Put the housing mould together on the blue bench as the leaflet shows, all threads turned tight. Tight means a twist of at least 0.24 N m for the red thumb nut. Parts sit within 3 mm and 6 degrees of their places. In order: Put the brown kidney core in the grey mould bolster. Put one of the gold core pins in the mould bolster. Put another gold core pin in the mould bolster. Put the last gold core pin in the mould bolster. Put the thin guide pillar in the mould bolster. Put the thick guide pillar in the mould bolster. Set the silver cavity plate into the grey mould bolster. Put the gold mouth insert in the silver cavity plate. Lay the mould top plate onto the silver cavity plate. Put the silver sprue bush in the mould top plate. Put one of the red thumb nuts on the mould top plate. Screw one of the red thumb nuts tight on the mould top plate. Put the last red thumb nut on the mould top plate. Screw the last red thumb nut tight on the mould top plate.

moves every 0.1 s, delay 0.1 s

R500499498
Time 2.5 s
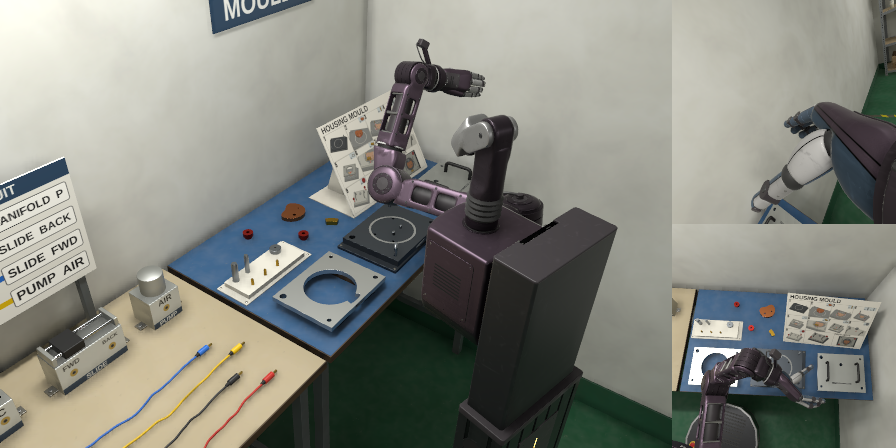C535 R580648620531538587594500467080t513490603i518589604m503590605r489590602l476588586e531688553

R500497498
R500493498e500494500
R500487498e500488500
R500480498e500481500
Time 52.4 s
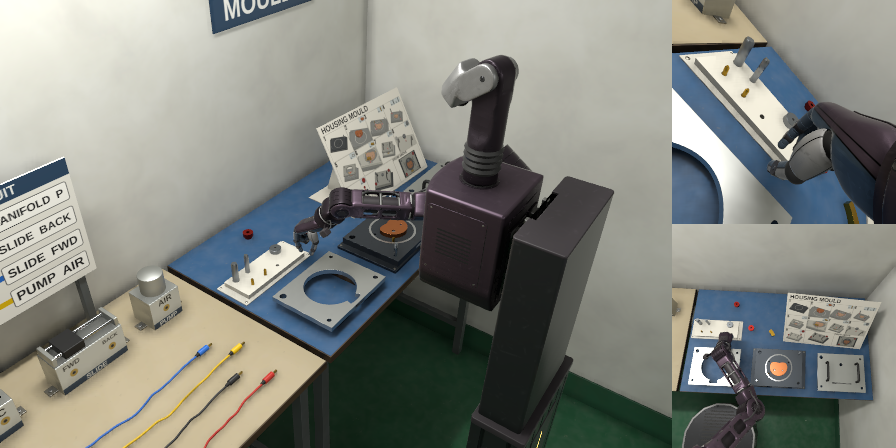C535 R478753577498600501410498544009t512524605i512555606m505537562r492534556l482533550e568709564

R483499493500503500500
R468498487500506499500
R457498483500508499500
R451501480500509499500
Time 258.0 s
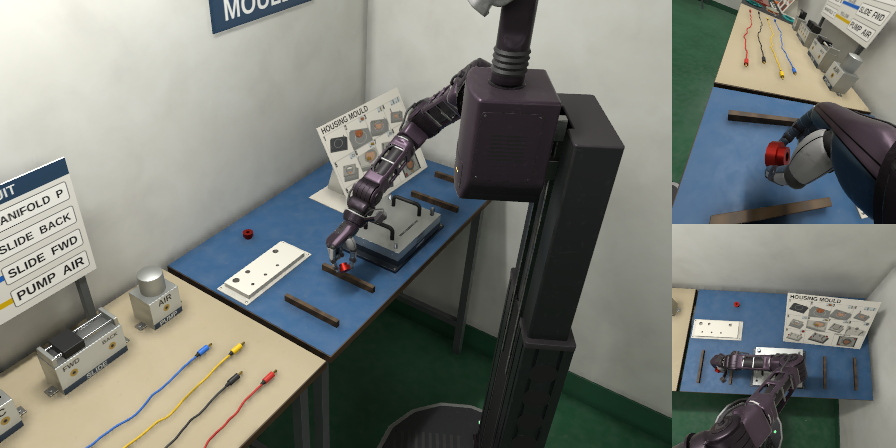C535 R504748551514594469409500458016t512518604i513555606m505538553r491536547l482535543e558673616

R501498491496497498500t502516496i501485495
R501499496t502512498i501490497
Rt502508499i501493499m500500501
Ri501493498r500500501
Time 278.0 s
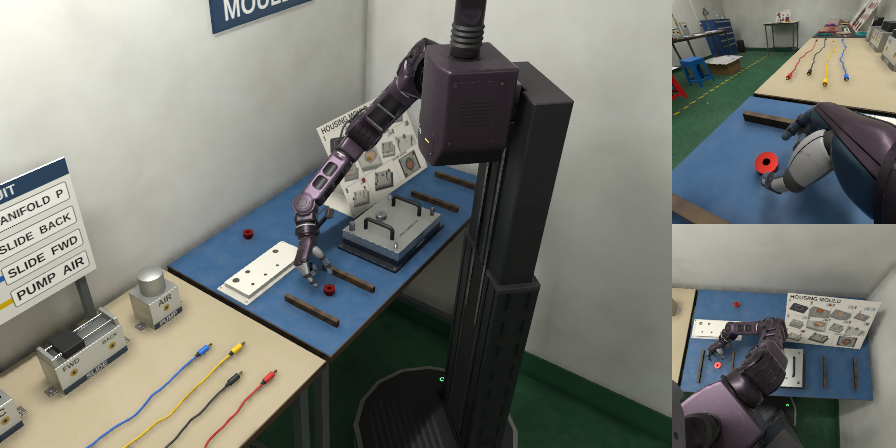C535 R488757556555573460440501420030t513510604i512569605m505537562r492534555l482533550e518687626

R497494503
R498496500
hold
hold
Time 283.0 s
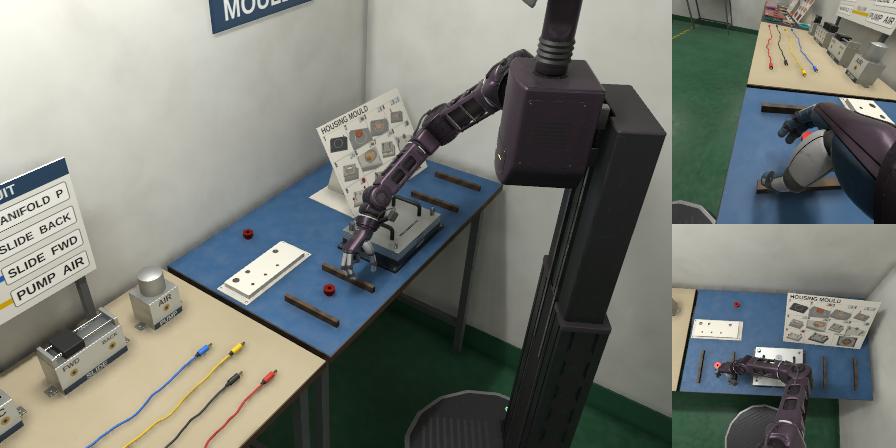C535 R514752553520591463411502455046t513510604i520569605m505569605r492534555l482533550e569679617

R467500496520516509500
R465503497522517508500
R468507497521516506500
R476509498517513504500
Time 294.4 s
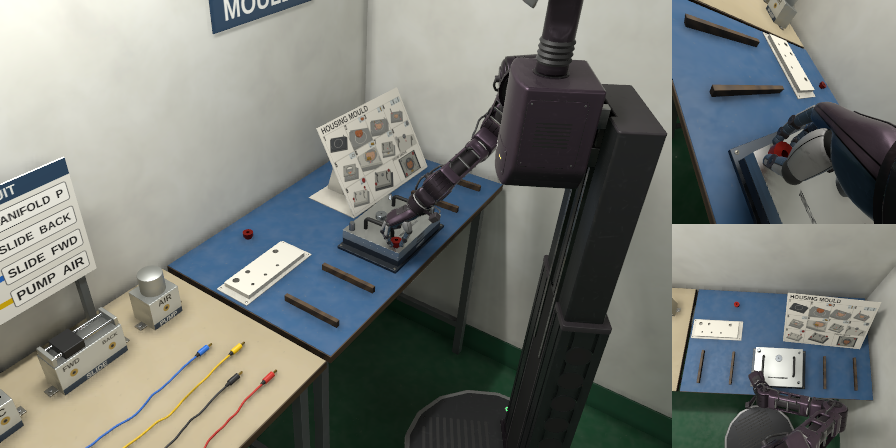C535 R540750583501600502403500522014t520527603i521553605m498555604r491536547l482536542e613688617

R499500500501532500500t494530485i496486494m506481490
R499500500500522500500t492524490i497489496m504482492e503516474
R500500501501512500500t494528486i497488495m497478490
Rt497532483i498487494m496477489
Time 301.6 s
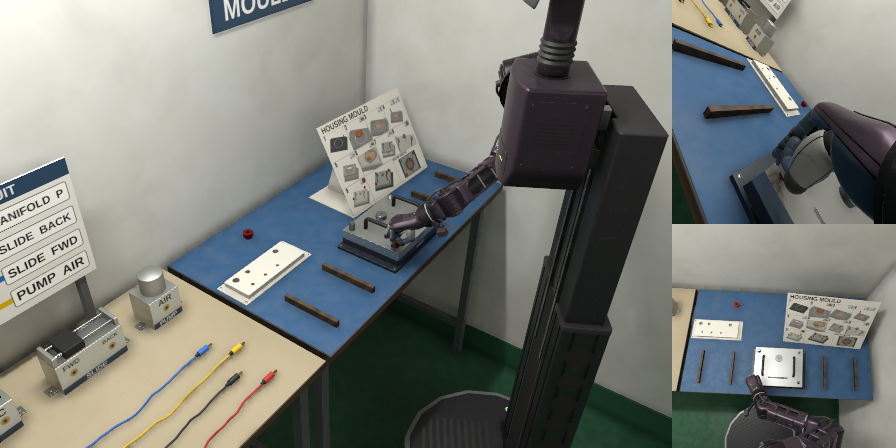C535 R537751581474597503404474511000t518537567i515539604m505537563r492534556l481533550e622688614

R503500523
R511501517
R516500507i500497499e510491507
R519500494i500497499e512495500
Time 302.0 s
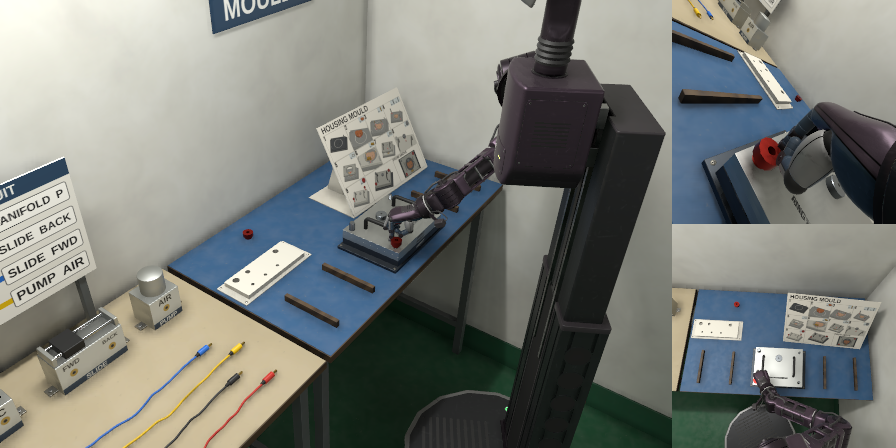C535 R540751589474597503404474511000t518537567i514543605m505537563r492534556l481533550e624684618

R515500482i500496499e510502492
R508500471e506509486
R497500464i501494498e498515484
R486500461e490517484
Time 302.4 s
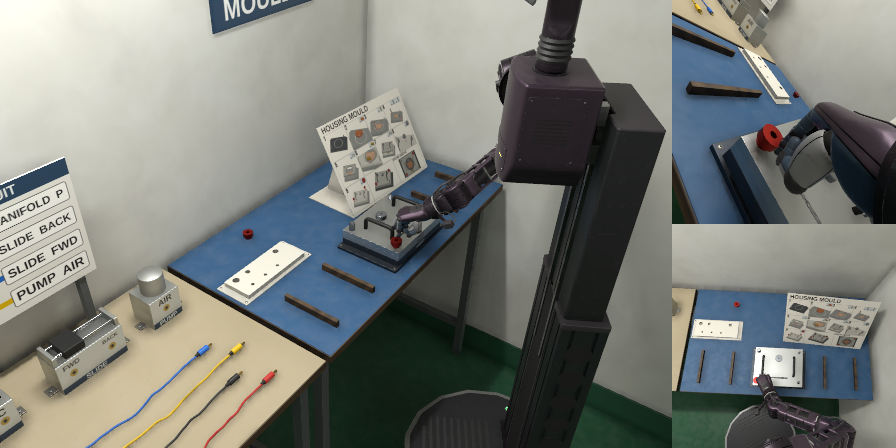C535 R544751588474596507404474513000t518537567i513545606m505537563r492534556l481533550e626686615

R497499493501500500500e500499502 B500500500
R499499493i501494498e503495505
hold
Ri500498499
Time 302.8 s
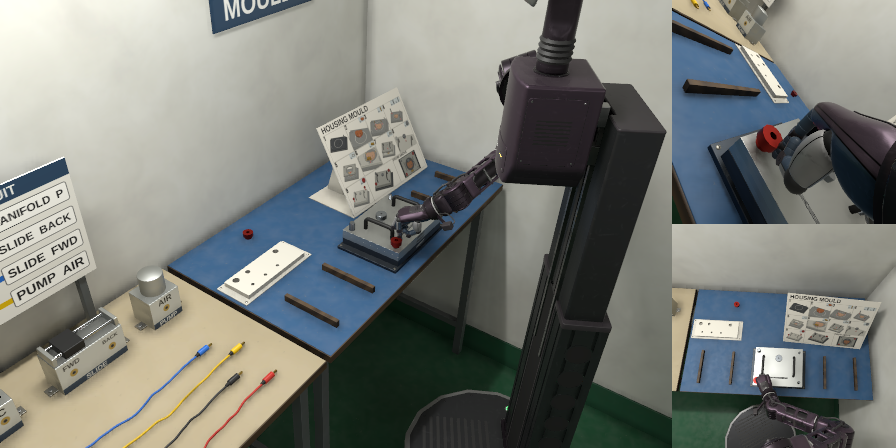C535 R543751587475596508404474514000t518537567i516531601m505537563r492534556l481533550e627686616

Ri499503501
Ri499504502
R497500500i498507504
R499499499i498509504
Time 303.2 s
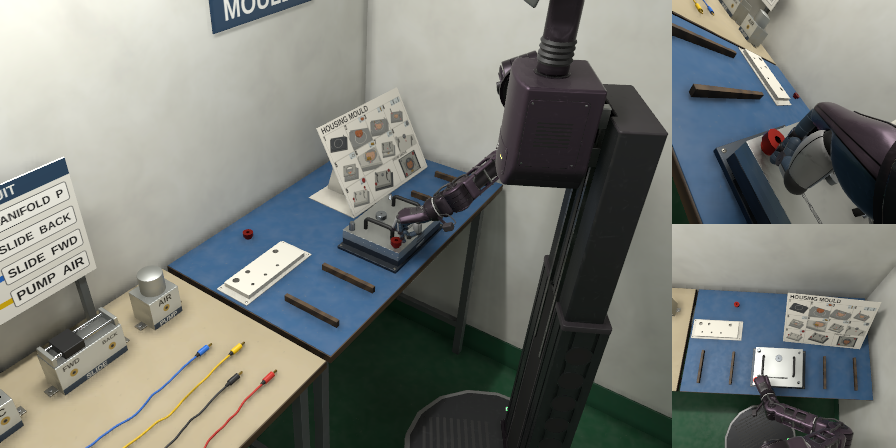C535 R543751586474596507404474513000t518537568i516529600m505537563r492534556l481533550e626686616

R499498499
R498495500i499507503
R498492500i499507502
R497489499
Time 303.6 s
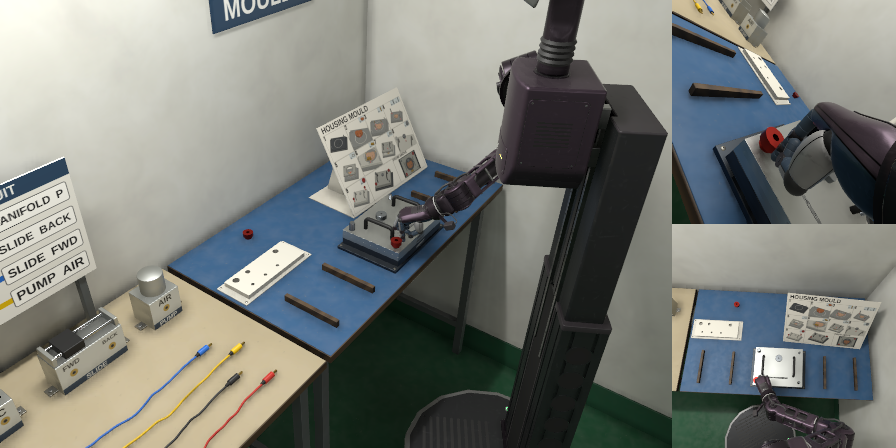C535 R544749587475596507404474513000t518536568i516535603m505537563r492534556l481533550e627685617

R496486498i498507503
R496486497i498508503
R497489498
R498494499i500501500
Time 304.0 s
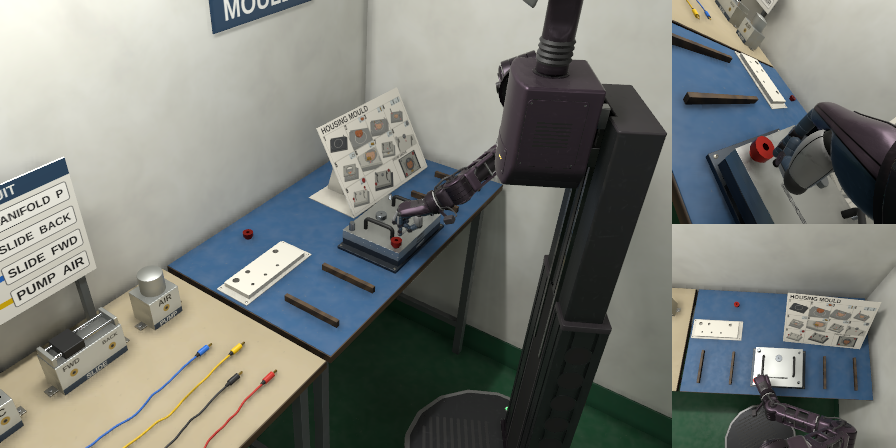C535 R543744587474596507404474513000t518537567i514542605m505537563r492534556l481533550e627683619

Ri500498499
hold
hold
R497500501499499499500
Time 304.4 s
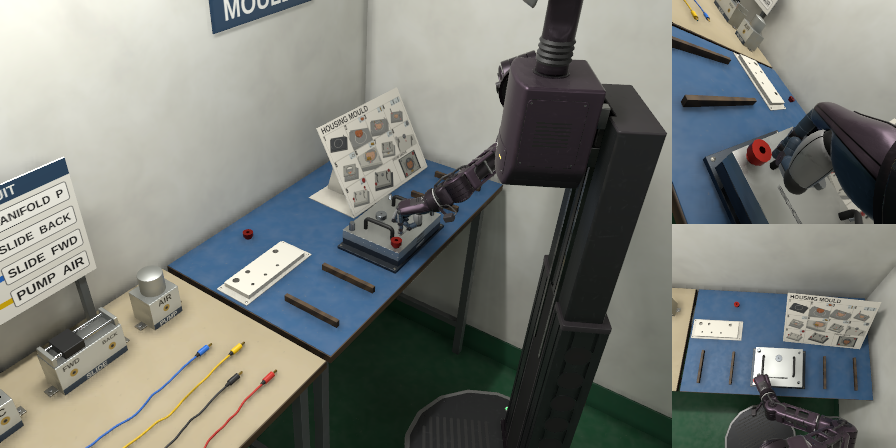C535 R543744587474596507404473513000t518537567i515538604m505537563r492534556l481533550e627683619

R494501504498499499500i500501501
R492502505498498500500
R493502505498498500500
R495501503i500501501
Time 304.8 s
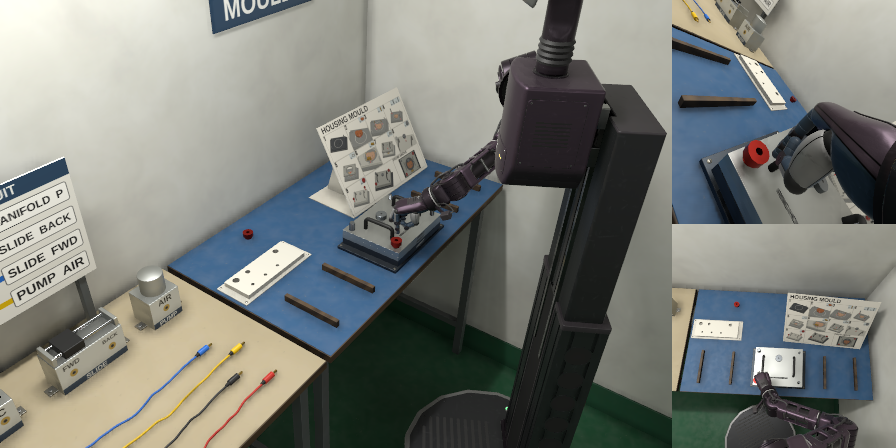C535 R541744588475597504404474512000t518537567i515539604m505537563r492534556l481533550e625682621

R498500500499500500500
hold
hold
hold
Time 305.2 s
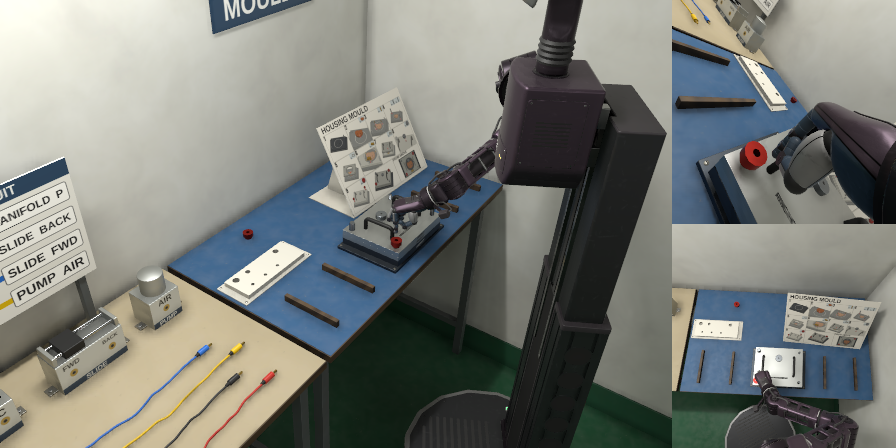C535 R540744589475597503404474512000t518537567i515539604m505537563r492534556l481533550e624682621

hold
R500501499
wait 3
R501506500
R503512502
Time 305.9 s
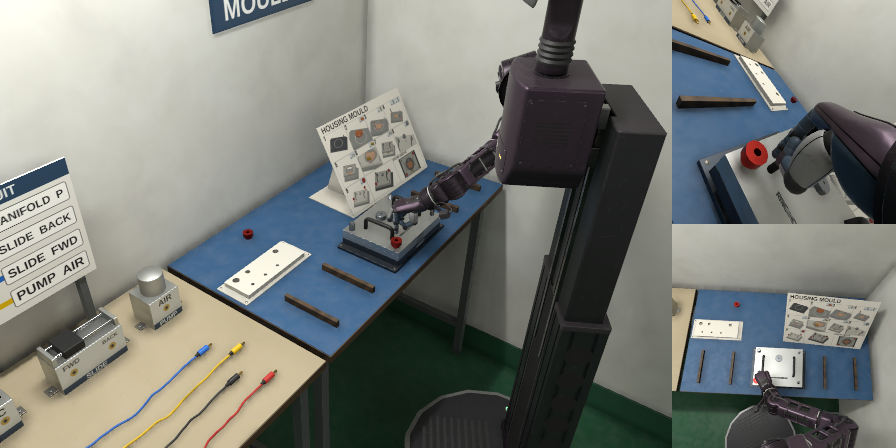C535 R541745589475597503404474512000t518537567i515539604m505537563r492534556l481533550e625682621

R503514502
R502512499
R506509493
R511505486
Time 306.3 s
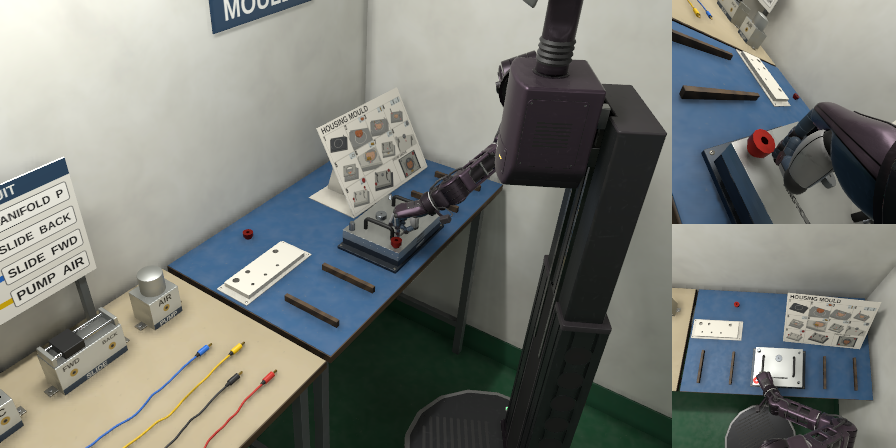C535 R542750589475597503404474512000t518537567i515538604m505537563r492534556l481533550e626684618

R509502477i499502501
R500501470e498511487
R488500474i499503501
R481500484i499505502
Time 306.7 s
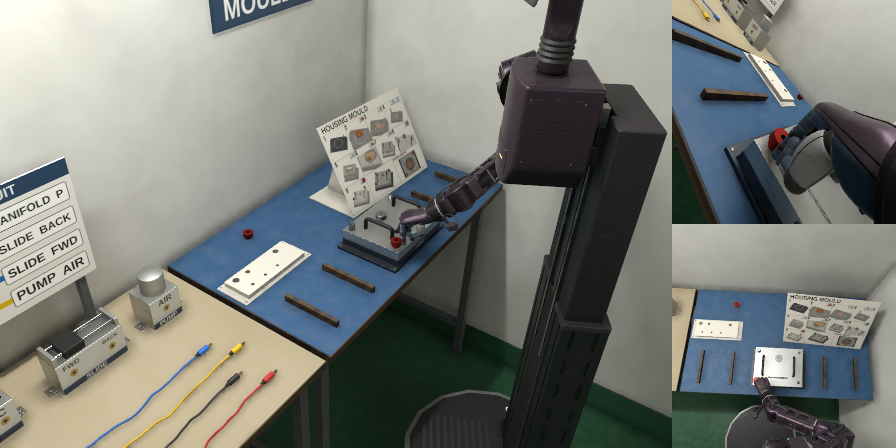C535 R545751581474597503404474512000t518537567i515538604m505537563r492534556l481533550e627688613

R482500499i500501500
R488500511
R495500519
R500500525
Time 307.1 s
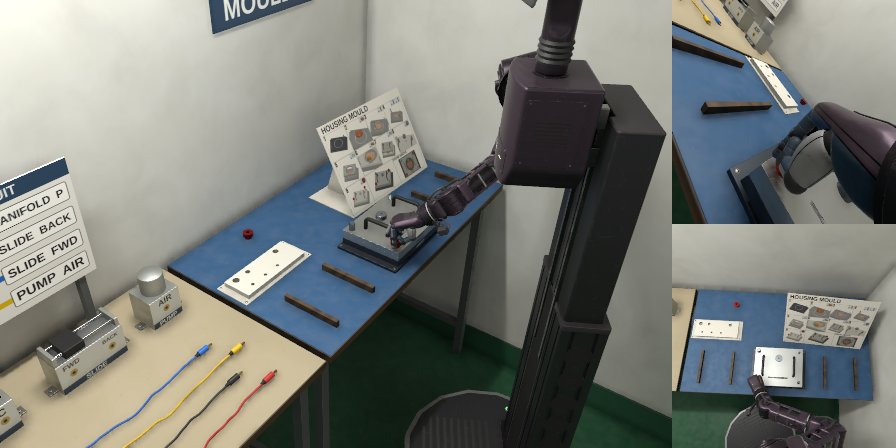C535 R538751581475597503404474512000t518537567i515538604m505537563r492534556l481533550e623688614

R507500524i499502501
R515500518
R519499503i500498499
R518499488i500496499
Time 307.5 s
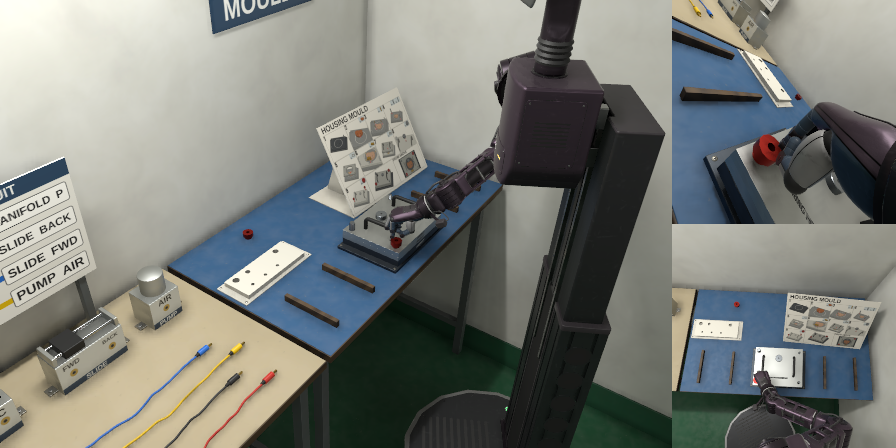C535 R541751589475597503404475512000t518537567i514542605m505537563r492534556l481533550e626684618

R509499477
R500500471
R488500474
R481500483e484511494
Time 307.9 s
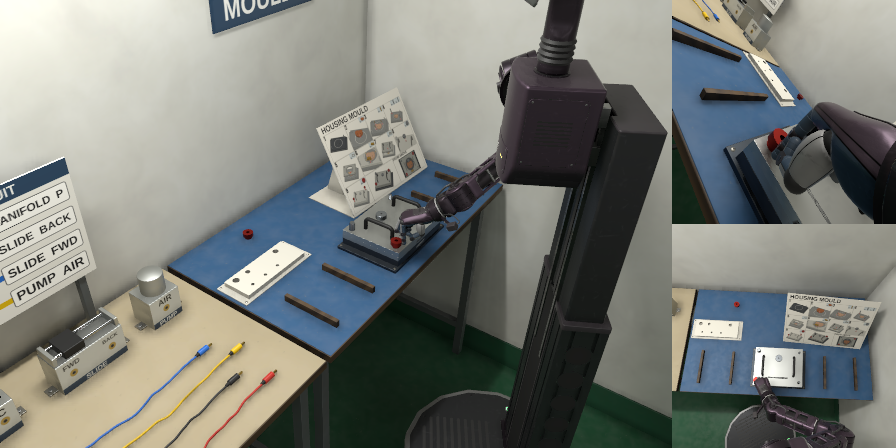C535 R545751581475597503404474512000t518537567i515538604m505537563r492534556l481533550e627688612

R482501499i500502501e484504502
R488500511
R495500519
R501499525
